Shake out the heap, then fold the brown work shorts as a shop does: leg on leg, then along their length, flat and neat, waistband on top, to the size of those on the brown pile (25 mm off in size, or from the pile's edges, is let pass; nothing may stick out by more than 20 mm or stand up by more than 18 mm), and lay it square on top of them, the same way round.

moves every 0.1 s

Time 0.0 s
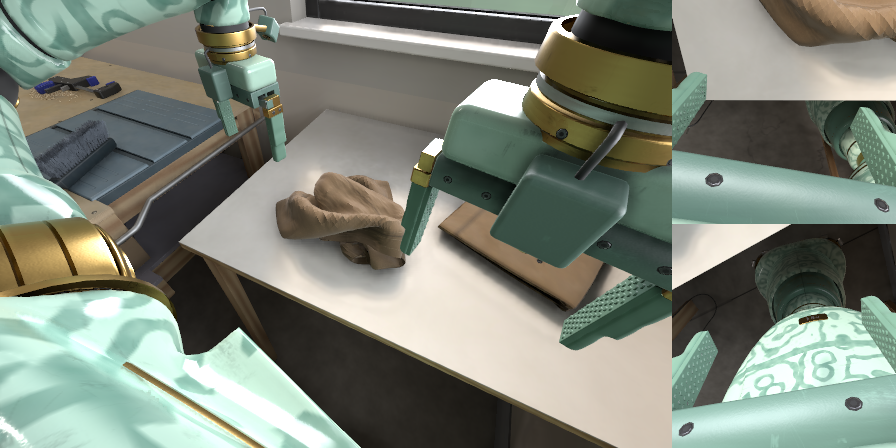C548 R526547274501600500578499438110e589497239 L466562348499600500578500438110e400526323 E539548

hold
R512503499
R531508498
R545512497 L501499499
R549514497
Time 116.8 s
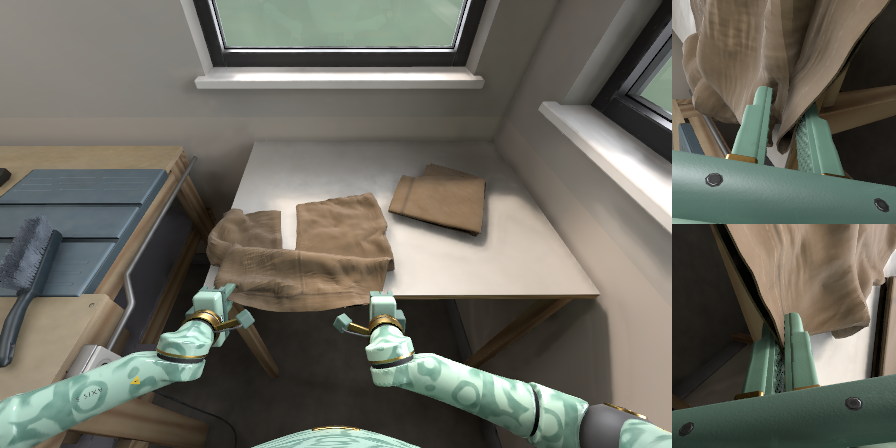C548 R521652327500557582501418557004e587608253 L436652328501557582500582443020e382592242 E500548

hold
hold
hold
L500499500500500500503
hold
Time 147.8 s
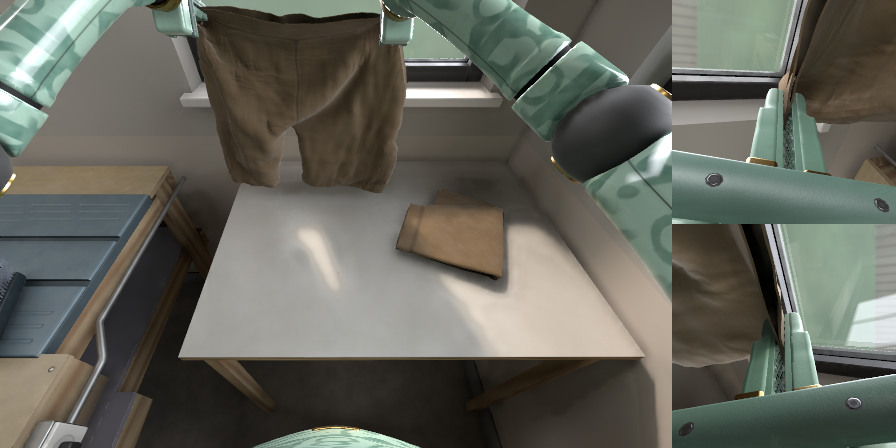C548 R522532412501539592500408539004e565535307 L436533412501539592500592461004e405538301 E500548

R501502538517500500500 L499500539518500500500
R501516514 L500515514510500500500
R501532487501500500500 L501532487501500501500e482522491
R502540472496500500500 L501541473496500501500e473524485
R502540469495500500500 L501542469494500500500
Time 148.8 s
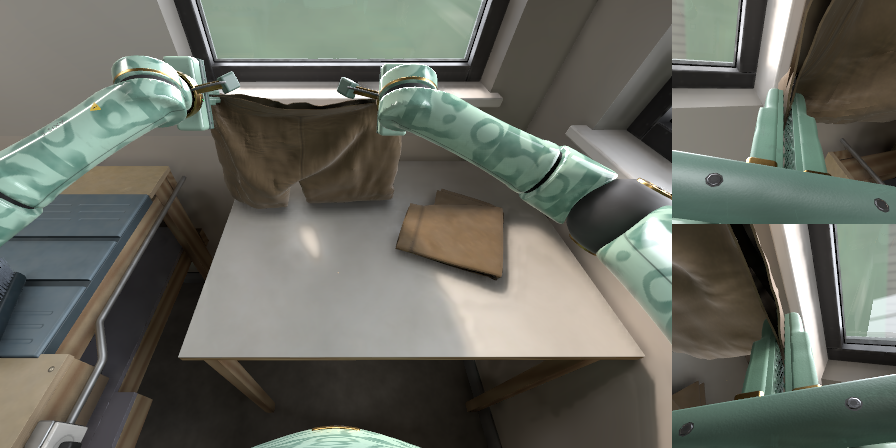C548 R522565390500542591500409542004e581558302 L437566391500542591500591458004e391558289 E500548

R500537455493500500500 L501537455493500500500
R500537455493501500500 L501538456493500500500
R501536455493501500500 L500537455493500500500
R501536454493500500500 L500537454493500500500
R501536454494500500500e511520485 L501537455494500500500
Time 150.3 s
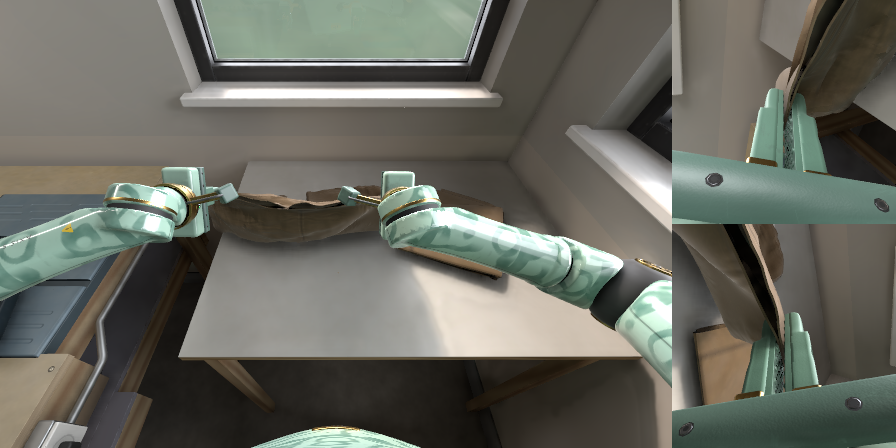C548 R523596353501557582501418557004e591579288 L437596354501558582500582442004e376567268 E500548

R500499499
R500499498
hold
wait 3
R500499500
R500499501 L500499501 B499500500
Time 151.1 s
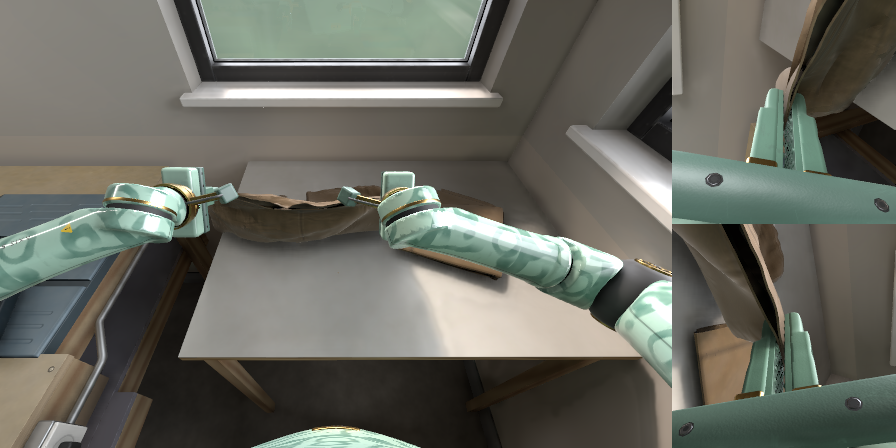C548 R523596353501557582501418557004e591579288 L437596354501558582500582442004e376567268 E500548

R500500503 L500499503 B497500500
R500500505 L500499504 B495500500
R500499506 L500499505 B493500500
R501499507 L500499507 B491500500
R501499509 L500499509 B490500500
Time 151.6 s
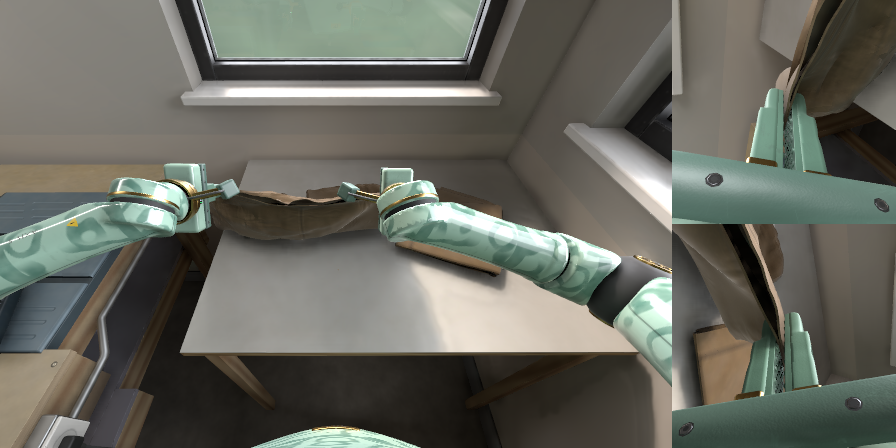C548 R523596356501557582501418557004e591578289 L437596357500558582500582442004e377567270 E500548

R500499510 L500499510 B489500500
R500499512 L500499512 B488500500
R500499513 L500499513 B486500500
R500499513 L500499514 B485500500
R501499514 L500499515e506497509 B484500500
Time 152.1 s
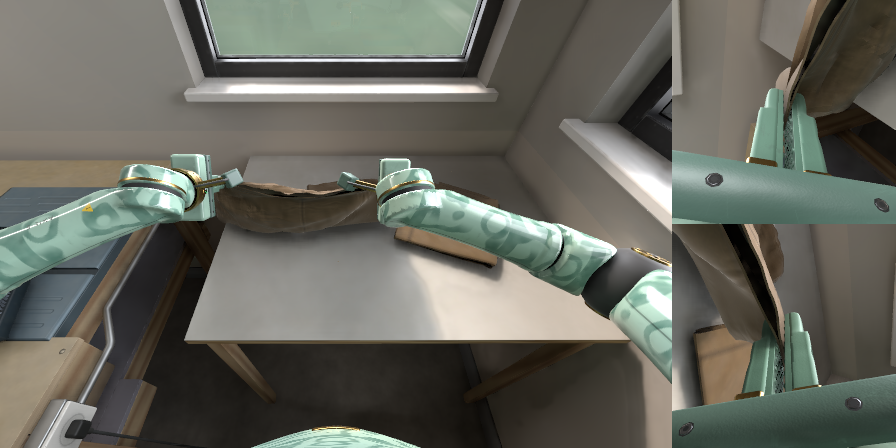C548 R523596363501558582501418558004e589576291 L438596363501558582500582442004e380568273 E500548

R501499515 L500499515 B484500500
R501499516 L500499516 B483500500
R500499516 L500499516 B483500500
R500499516 L500498516 B483500500
R500499516 L500498516 B483500500
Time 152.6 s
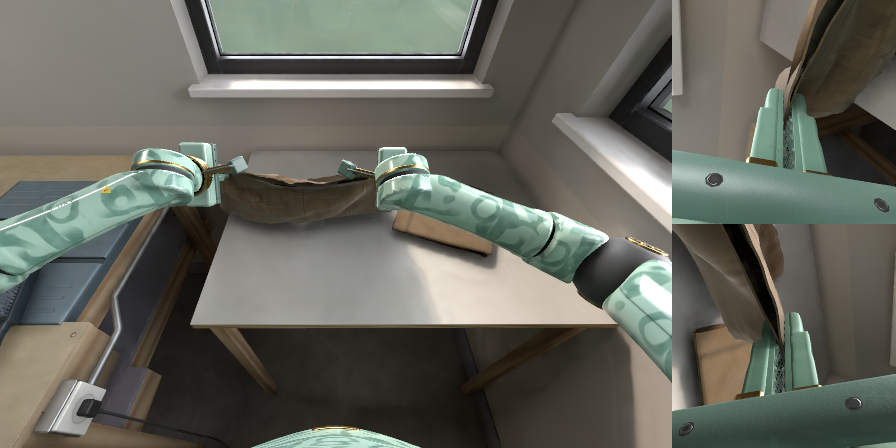C548 R523596372501557582501418557004e587574294 L438596372501558582500582442004e383567278 E500548

R501499516 L500499516 B483500500
R500499516 L500499516 B484500500
R500499515 L499499515 B484500500
R500499515 L500499515 B485500500
R501499513 L500499513 B486500500
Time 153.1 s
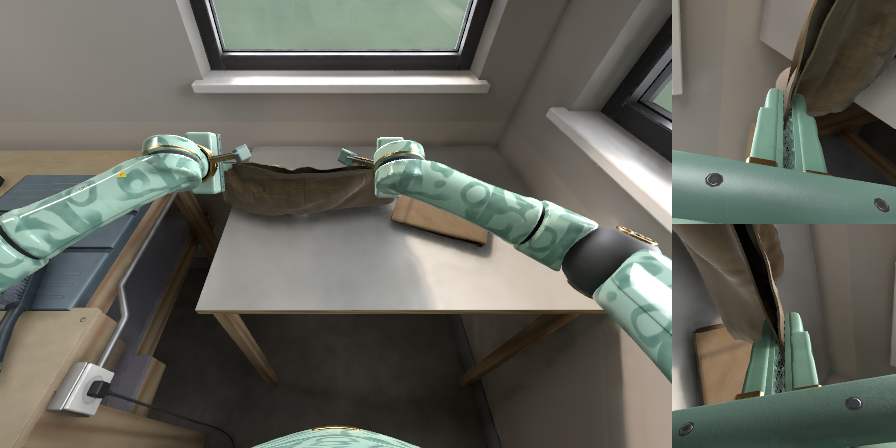C548 R523596380501558582501418557004e584572296 L437596381501558582500582442004e387567282 E500548

R501499512 L500498512 B487500500
R501499511 L499499511 B488500500
R500499509 L500499510 B489500500
R500500508 L500499508 B491500500
R500500507 L500499507 B493500500
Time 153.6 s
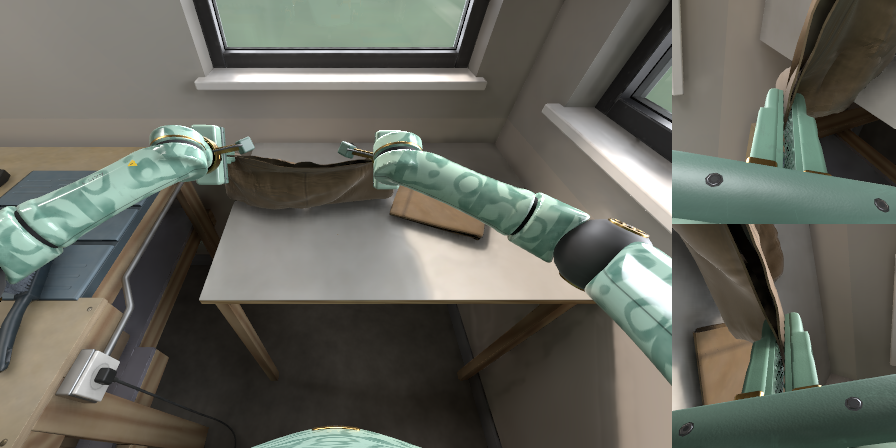C548 R523596386501557582501418557004e581570298 L438596387501558582500582442004e391567285 E500548

R500499505 L500499505 B494500500
R500499503 L500499504 B496500500
R501499501 B498500500
L500499500
hold
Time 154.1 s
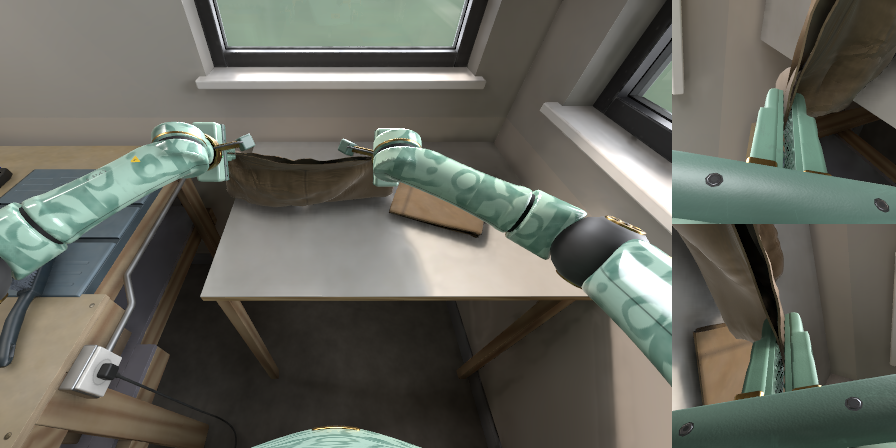C548 R523596388501557582501418557004e580570298 L437596388501558582500582442004e392567286 E500548

R500499500
hold
hold
hold
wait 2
R500511485 L500511485
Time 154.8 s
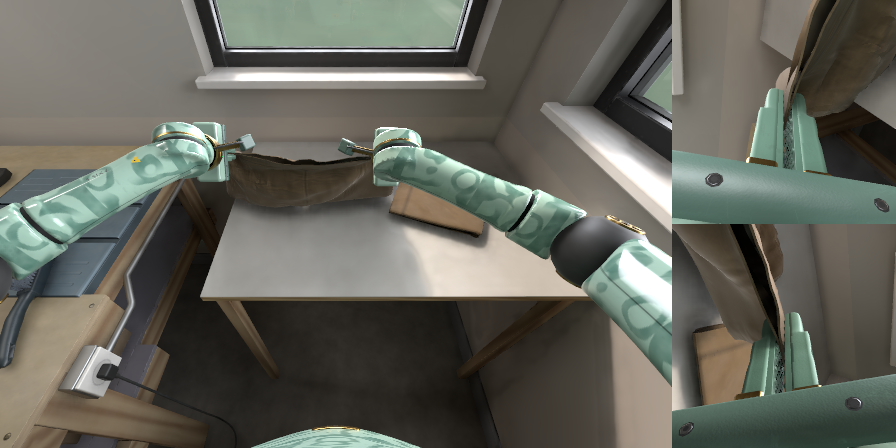C548 R523596388501557582501418557004e580570298 L438596388501558582500582442004e392567286 E500548

R500522471 L500522471
R500528464 L500528464
R500527464 L500527465
R499529465 L500529466
R500528466500500499500 L500528467
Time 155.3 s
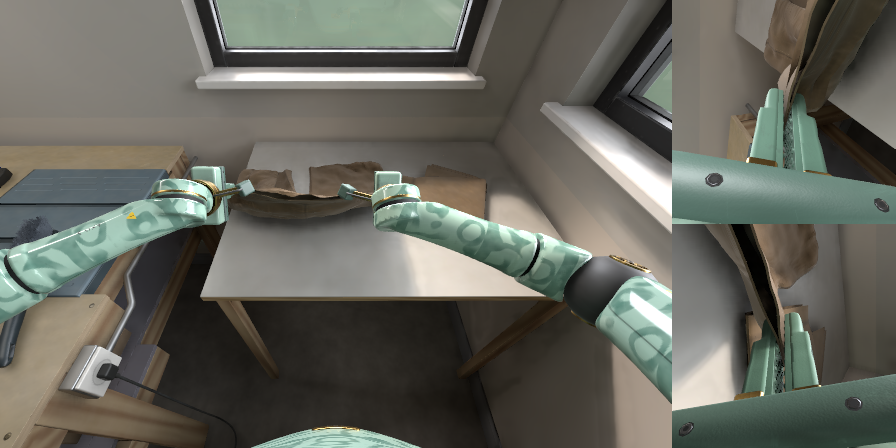C548 R523611370501557582501418557004e586580290 L437611370501557582500582443004e385573275 E500548

R500528465 L501528466
R500528465e509516483 L500528465
R500531466e507515483 L500531466
R500534467 L500534468
R500536467 L500536469
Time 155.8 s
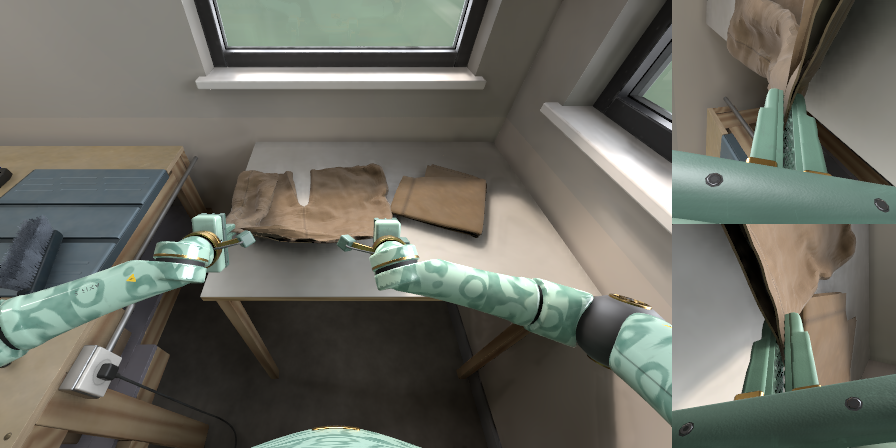C548 R523627352501557582500418557004e590589281 L437627353500558582500582442004e381580264 E500548

R500536467 L500536468500501500500
R499535467 L500535468
R499533468 L500534469
R500527472 L500527473
R500519477500499500500e502506490 L500519478
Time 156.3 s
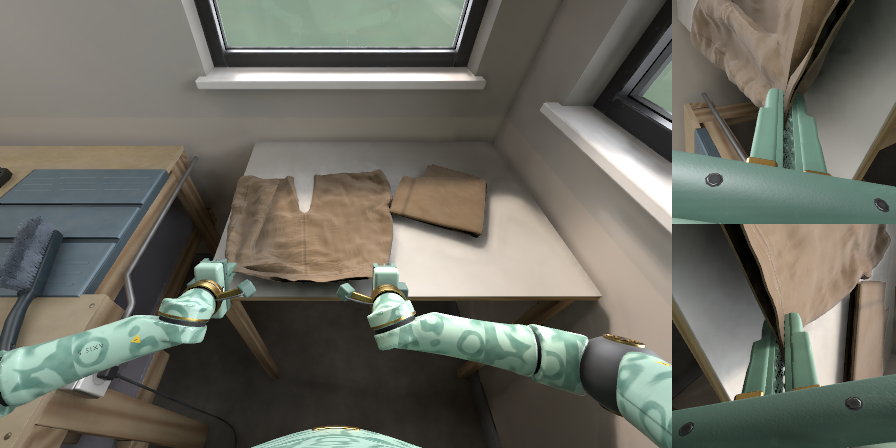C548 R523644337501557582501418557004e590598271 L437644337501557582500582443004e380586254 E500548

R500515479 L500515480
R500514480 L500515480
R500515479 L500515479e499503491
R500514480 L500514481e499503492
R500509487 L500509488e500502495
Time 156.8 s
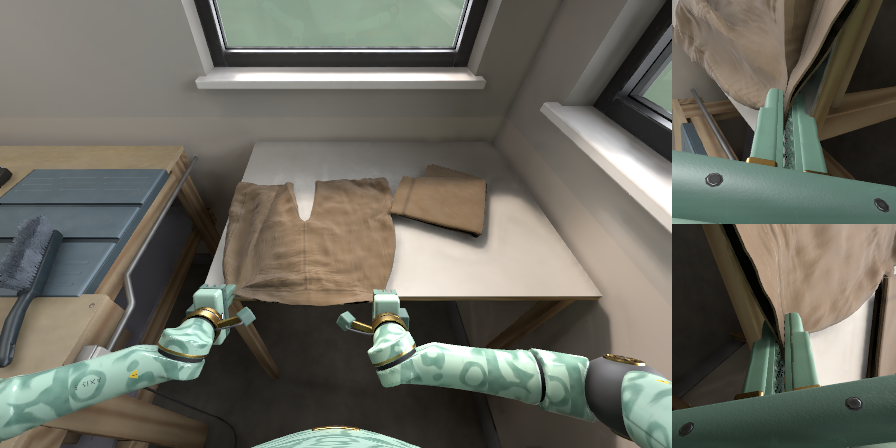C548 R522651327500557582500418557004e591601265 L437651327501557582499582443004e380588249 E500548

hold
L500500499
hold
hold
hold
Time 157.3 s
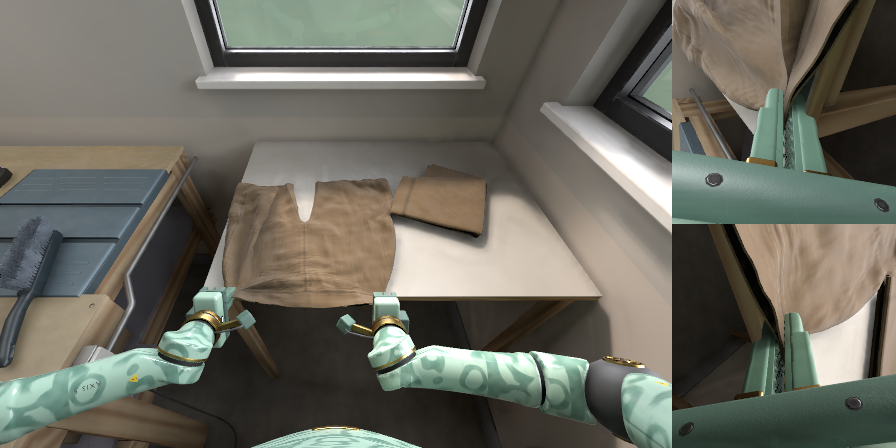C548 R522652326500557582500418557004e591601265 L437651327501557582499582443004e380588248 E500548

hold
hold
hold
hold
hold
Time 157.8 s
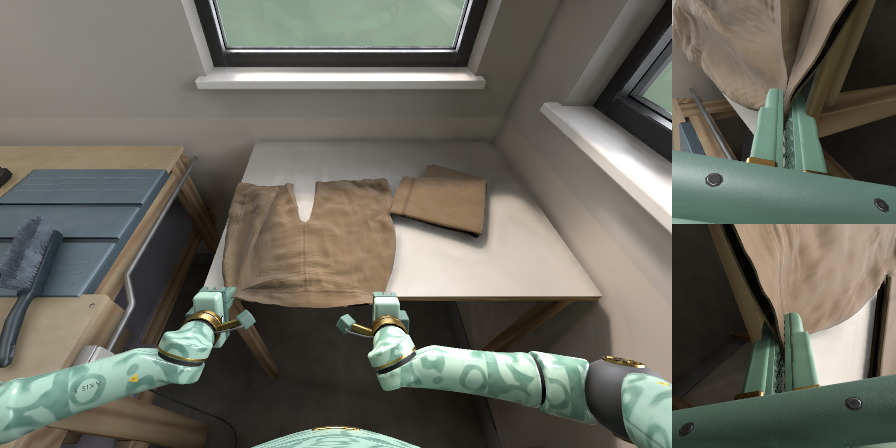C548 R522652326500557582500418557004e591601265 L437651327501557582499582443004e380588248 E500548

hold
hold
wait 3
R500499500500500500508
R500500500502500500500
R500501500505500500520
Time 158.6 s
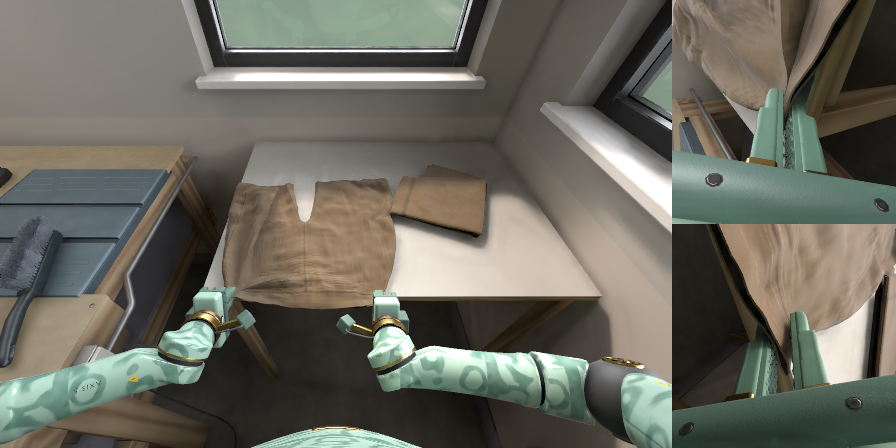C548 R522652327501556583500417556023e591601264 L437651327501557582499582443004e380588248 E500548

R500502500506500500500
R500501497505500500506
R502501481503500500500
R505500466501501501500
R508495472499506504500 L500500499498500500500
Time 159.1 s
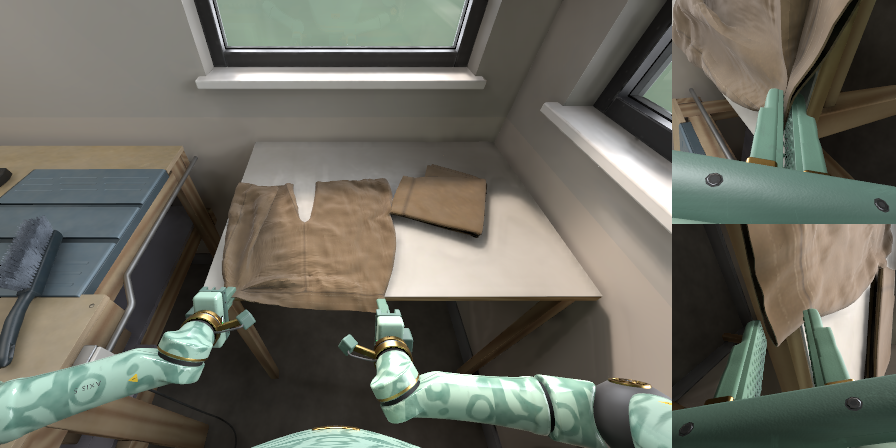C548 R524652318501551586502414551030e592604259 L437652327501558582499582442004e380588248 E500548

R510488489497511507500e504503489 L500500499496500500500
R510485500495513509500 L500501501495500500500
R511485502495513510500 L500501501495500500500
R511485501495514510500 L500500500496500500500
R511485500495514510503 L500500499496500500500
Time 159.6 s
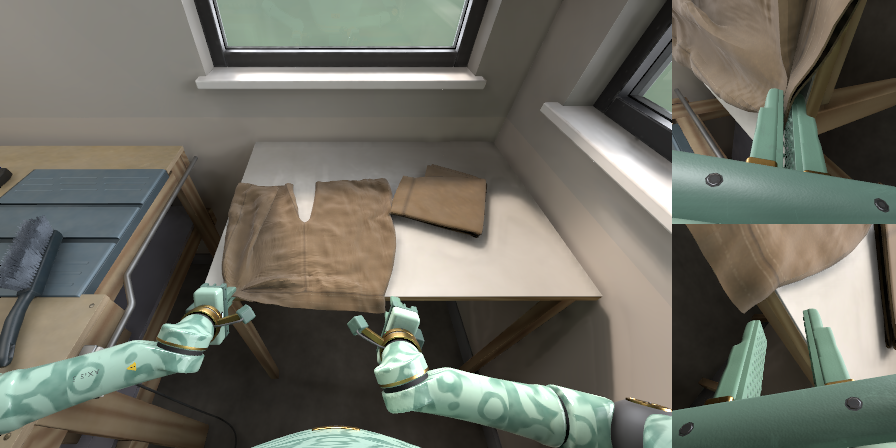C548 R529645317511559580529421555030e593605253 L437652327501564577500577436004e379587250 E500548

R510485500495514509500 L500500500495500500500
R510485501496514509500 L500500500495500500500
R510485501496514510500 L500500500495500500500
R510484500496513510500 L500500500495500500500
R510484500495513510500e492505493 L500500500495500500500
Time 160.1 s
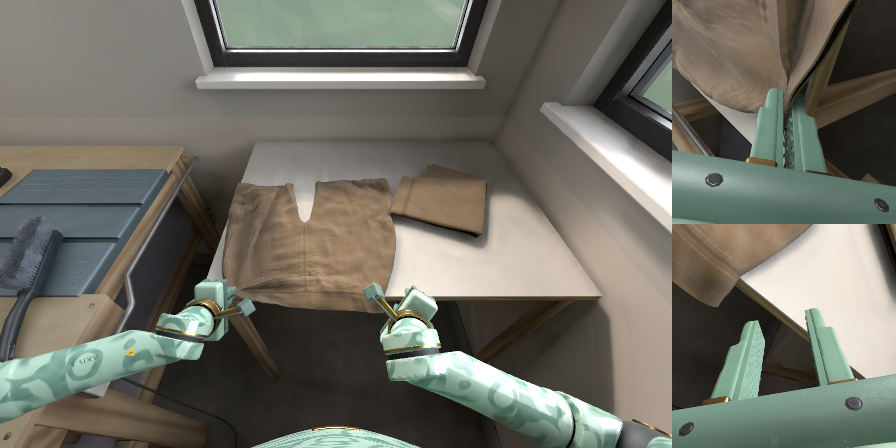C548 R535637317518569570555434551033e591608248 L437652327501570571500571430004e379585252 E500548

R509485500495514509500e489506494 L500501500495500500500
R509485500495514509500e485508493 L500501500495500500500
R509485500495514510500 L500501500495500500500
R510484500495514510500 L500500500496500500500
R509484501496514509500 L500500500496500500500
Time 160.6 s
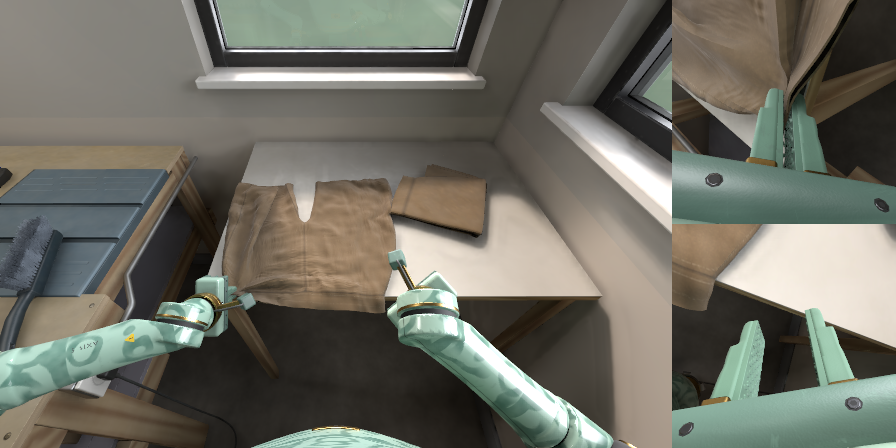C548 R540629317520579558577450540033e583612244 L437652327501575566500566425004e379584254 E500548

R508486507497514508500 L500500500495500500500
R506488513498514508500 L500500500495500501500
R506489516498513508500 L500501500495500501500
R506489517498513508500 L500501500495499500500
R506489517499514508500e475500513 L500500500495500500500
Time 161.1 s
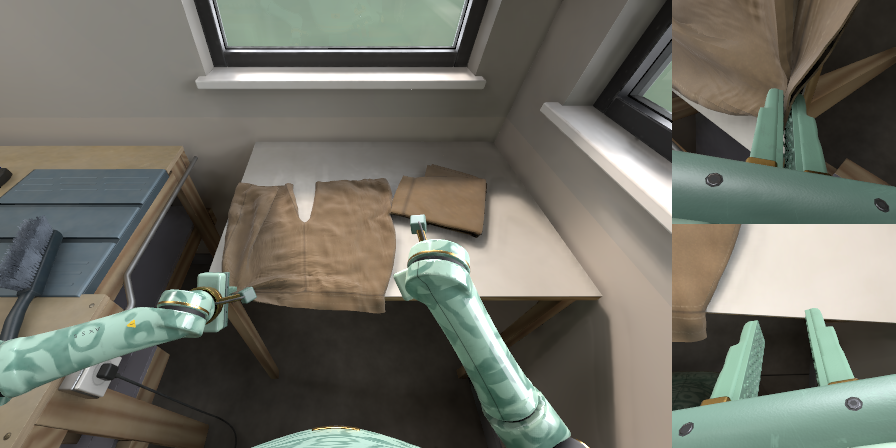C548 R543623324521584549591465521033e569615246 L437652328501581559500559419004e379584256 E500548

R506488516499514509500e475498515 L500500500495500500500
R506488516499514508500 L499500499495500500500
R506488516498514508500 L500500500495500500500
R505488516498514508500 L500500500495500500500
R505488517499513508500 L500500500495500500500
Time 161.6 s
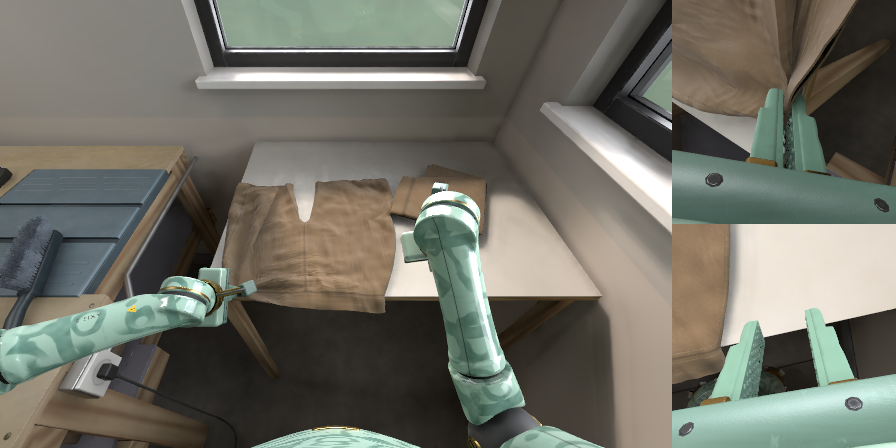C548 R546617333519589541598480498033e554613254 L437652328501585552499552415004e380582259 E500548

R506488517499513508500 L499500500495500500500
R506488516499514508500 L500500500496500500500
R505488516499514508500 L500500499496500500500
R505488516498514508500e488486523 L500500499495500500500
R505488516498513508500e493486524 L500500500495500501500
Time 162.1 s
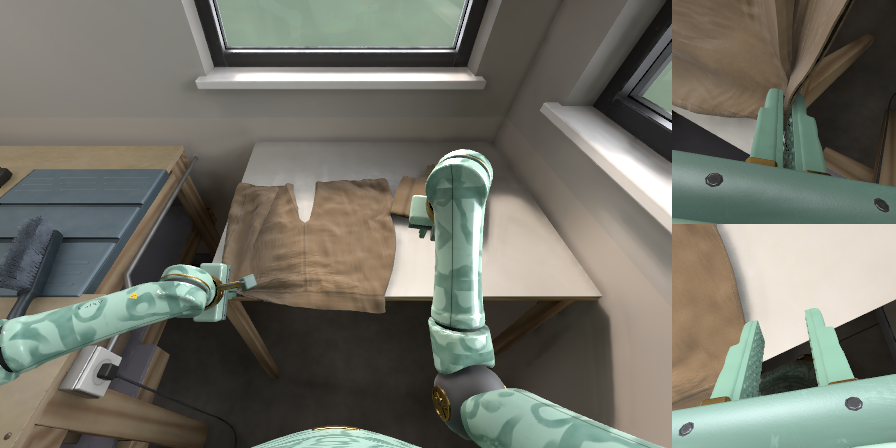C548 R549611342514593534596495474033e543607266 L437652328501589545500545411004e380581261 E500548

R506489515499513508500e493486521 L500500500495500501500
R503493510500508505500
hold
hold
R501499499500500500500
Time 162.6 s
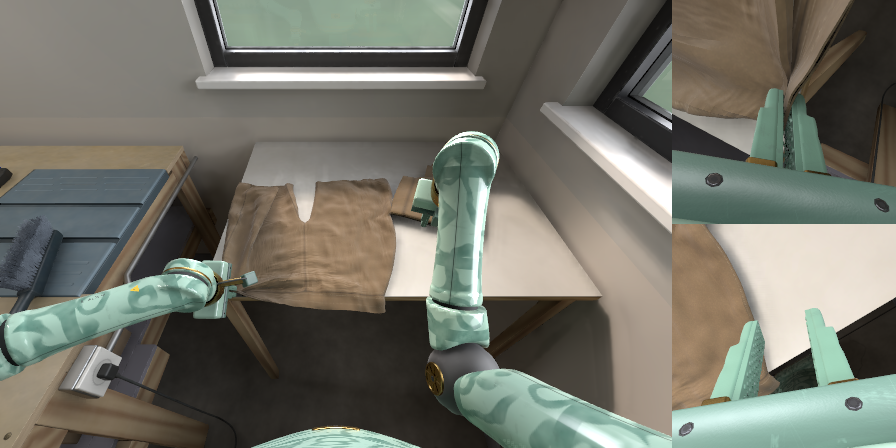C548 R550609345512594532594500465033e541603271 L437652328500591542499542409004e381581262 E500548

hold
hold
E502502
E518518
E546543
E572568
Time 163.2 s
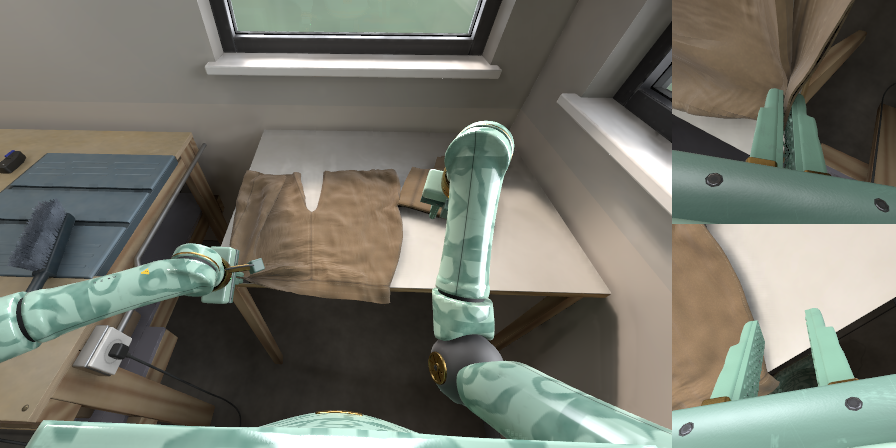C551 R557607343513594531591500460033e544601270 L444651332503591542494542410004e383580270 E504551

E582577
E569565
hold
hold
hold
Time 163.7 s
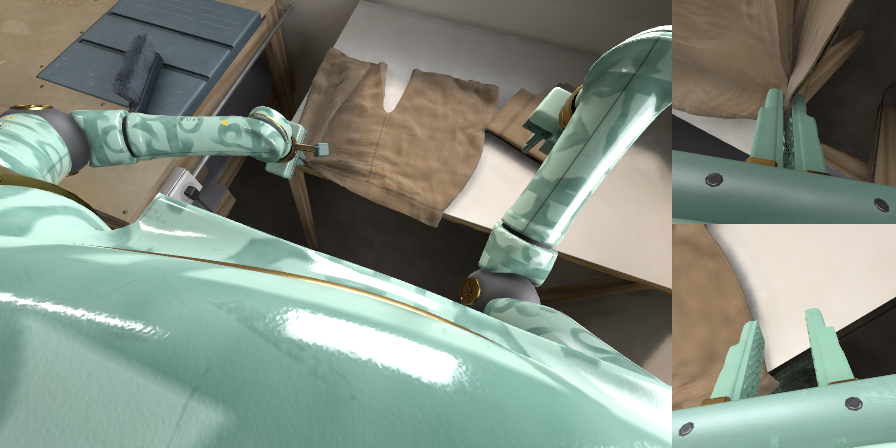C568 R590602324522594525575500433033e554596258 L478646349516591539466542416004e402574309 E522568

hold
hold
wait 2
E494497
E473485
E440466
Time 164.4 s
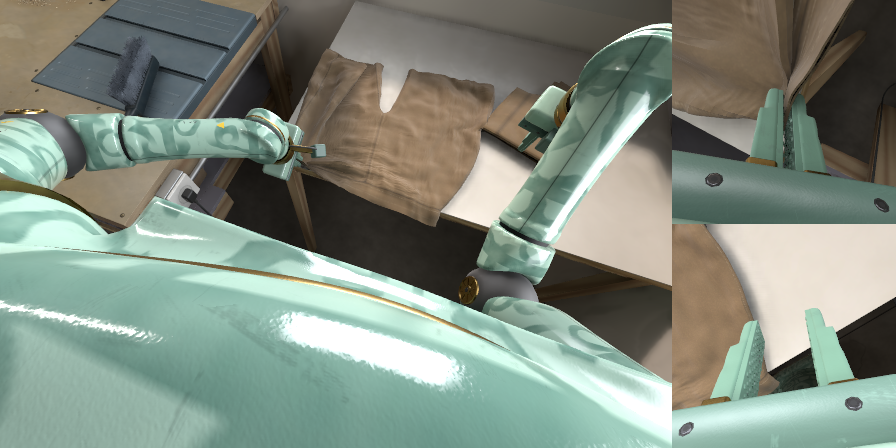C567 R585602327521594526578500437033e553596261 L473646347514591540470542415004e398575304 E519567

E406447
E381432
E371426
E378430
E401444
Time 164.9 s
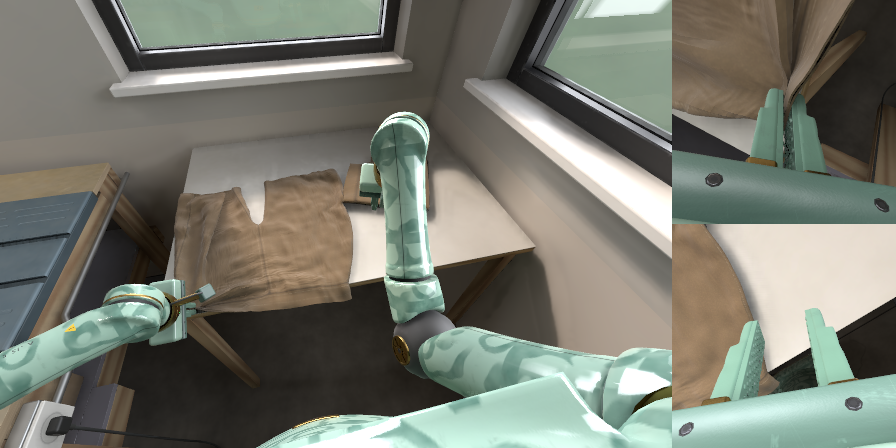C547 R517609355502594534600500492033e528603281 L413653307489591541524542413004e376581229 E484547

E436464
hold
hold
hold
hold
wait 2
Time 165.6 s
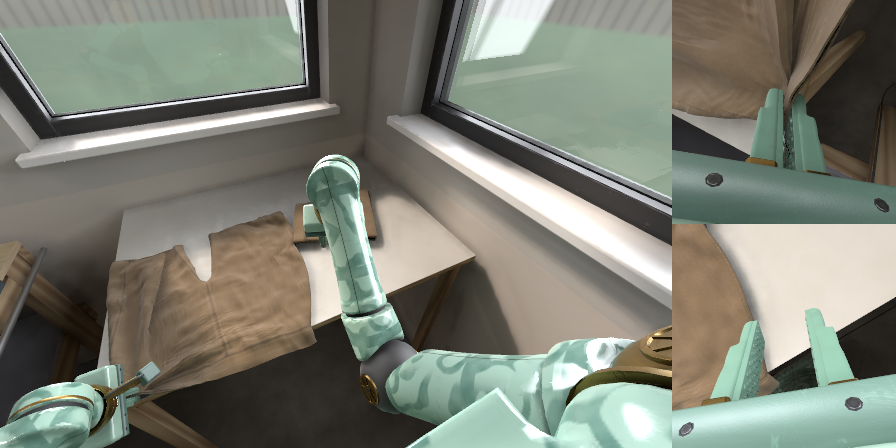C542 R496611355497594534600500508033e519605284 L401655291482591539538542418004e377584208 E475542

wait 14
R497497501501499501500
R489490504503498502500
R479480508507496503500e502495513
R468471511510494505500e505492520
R459463511511491507500e507488526
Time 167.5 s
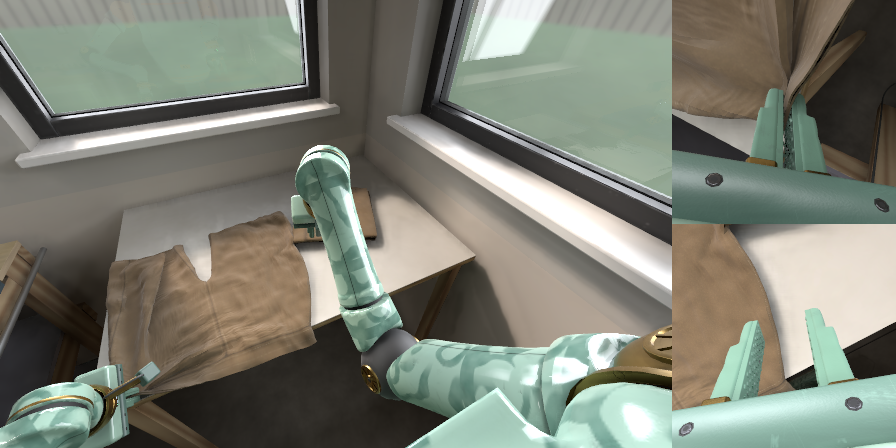C542 R488603358491591542599504514033e519603289 L401655291482591539538542418004e377583208 E475542

R452458508512489508500e508484531
R447457502513487508500e510480535
R446460496512486507500e513476537
R449466490510485505500e515471539
R455477486507486502500e518466540
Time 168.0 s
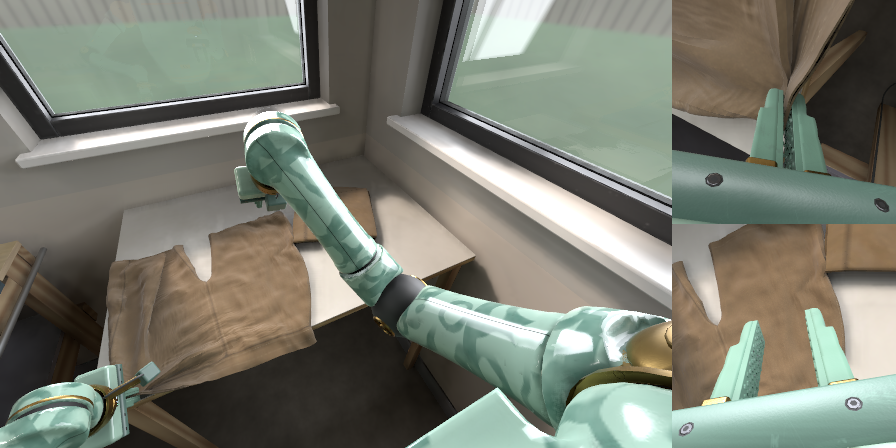C542 R461583358470578555592509537033e524591307 L401655291482591539538542418004e377583208 E475542

R466491486504488500500e521463539
R478503489500491498500e524461536
R492514494497495496500e526459532
R507521501495500494500e528457528
R520525509493504493500e529458524
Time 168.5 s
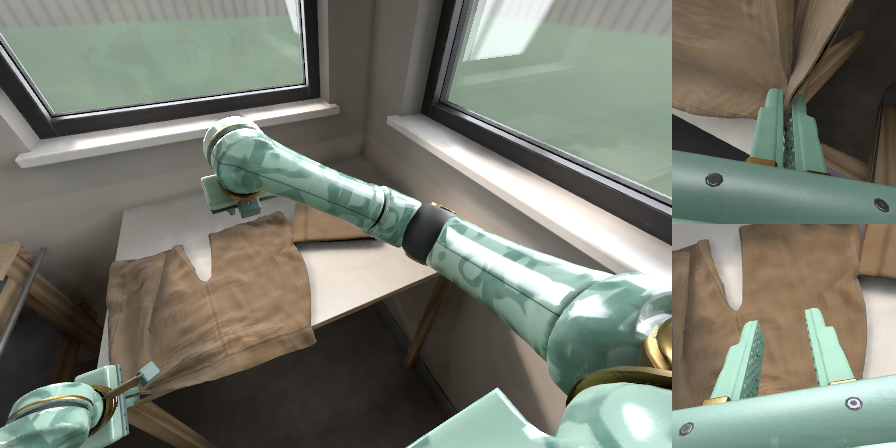C542 R452586354469580552588503548033e536571324 L401655291482591539538542418004e377583208 E475542

R530526514492508494500e529460519
R536524518492512495500e528463514
R539520519492513496500e526467510
R539517519493513497500e523472507
R535512517494513498500e521478504
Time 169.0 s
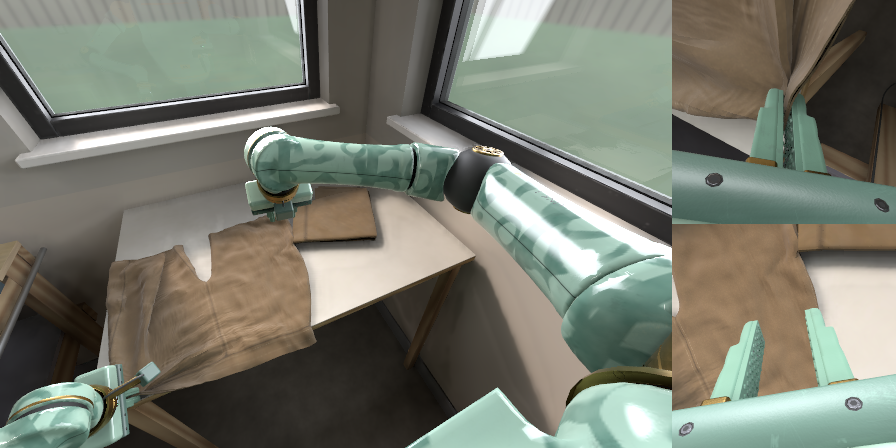C542 R470598363486588545596500529033e550553331 L401655291482591539538542418004e377583208 E475542

R529508513495511499500e516483502
R521505509497508499500e511488501
R512503505498505499500e504491501
Re502497500
hold
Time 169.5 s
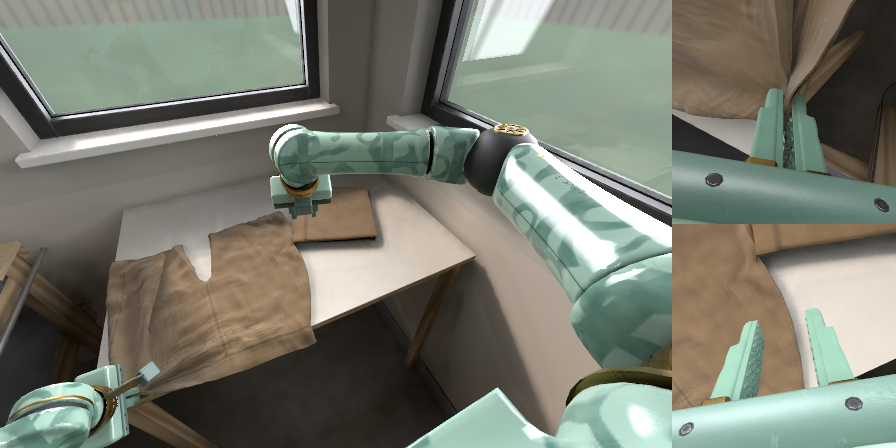C542 R479601367493591541599500516033e555547332 L401655291482591539538542418004e377583208 E475542

R500499499
hold
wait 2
L500499499
R500499499e501501501 Le497501500
Re501503502 Le496504501
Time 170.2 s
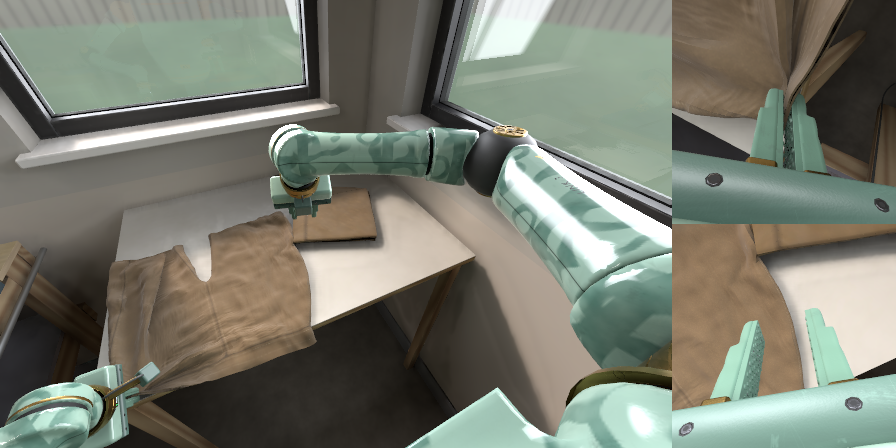C542 R479600367493591542599500517033e555547332 L401654291482591539538542418004e377583208 E475542

R500499500e501505502 Le496506500
Re501505502 Le496507500
R500498500e501506502 Le495509500
Re501507503 L501499499e495511500
Re501508503 Le494511500
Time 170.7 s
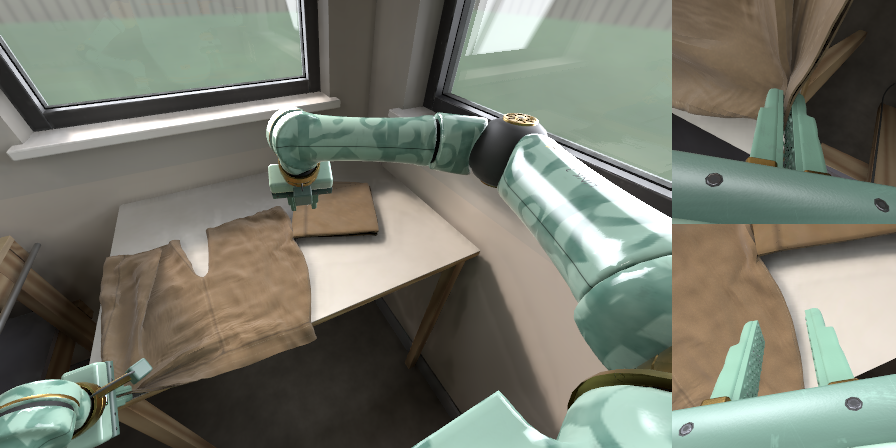C542 R480593366493591542599500517033e556543332 L401647290483591539538542418004e375580207 E475542

Re501509503 Le494512501
Re501509503 Le494513501
Re501508503 Le494513502
Re501509503 Le494513502
Re500509503 L500500499e494512502
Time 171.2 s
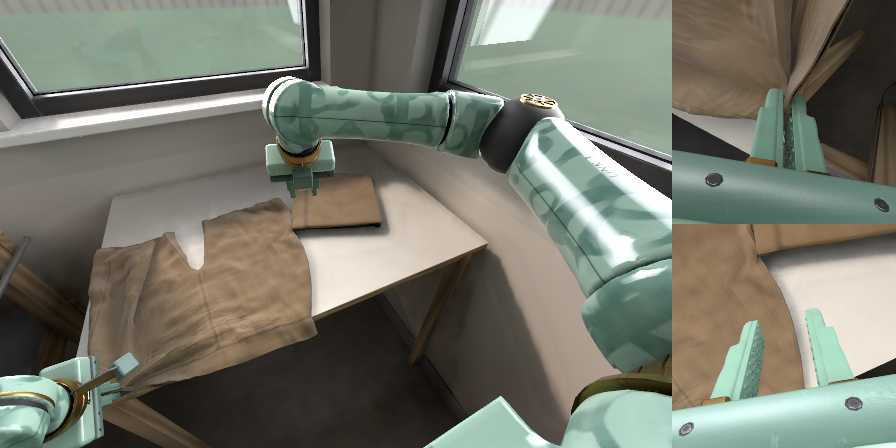C542 R481582364493591542599500517033e557537331 L403636288483591539538542418004e373576205 E475542

Re500508503 Le494512502
Re500508503 L501500499e494512503
Re500509503 Le494513503
Re500509503 Le494513504
Re500509503 L500501499e494513504
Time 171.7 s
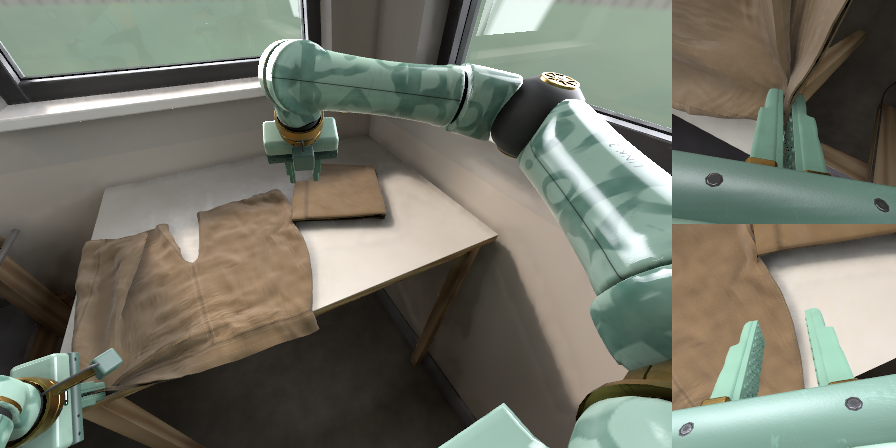C542 R482571361493591542599500517033e558531330 L404625285483591539538542418004e372572203 E475542

Re499509503 Le494512504
R500500500500500500500e499507502 Le495510504
Re500505502 Le497508503
R500500499 L501501500
Re500503501 Le499504502
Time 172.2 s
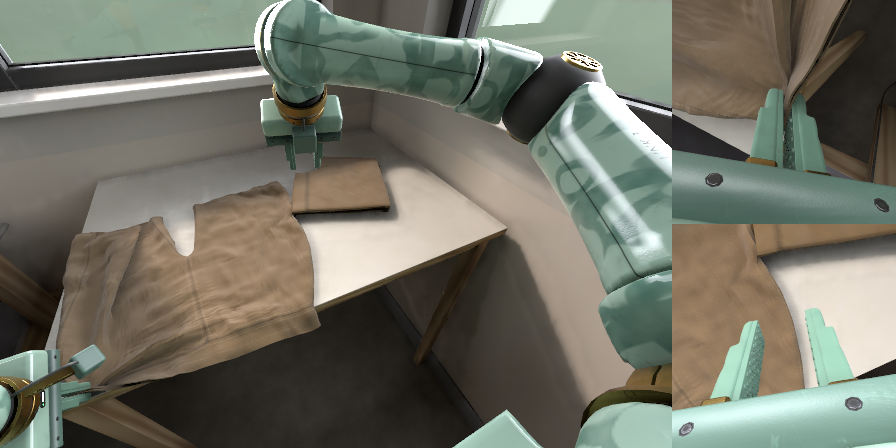C542 R483563358493591542599500517033e559526328 L405617282483591539538542418004e371569202 E475542

hold
R500501500 L500501499
hold
hold
hold
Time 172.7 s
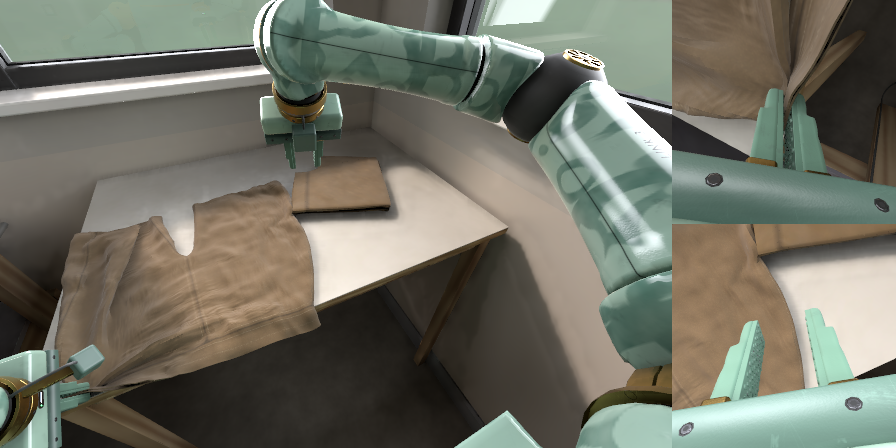C542 R483563358493591542599500517033e559526328 L405617282483591539538542418004e371568202 E475542

hold
hold
L501500500 B500500501
L502500501 B501500503
L503500501 B502500504
L503500501500501500500 B502499505
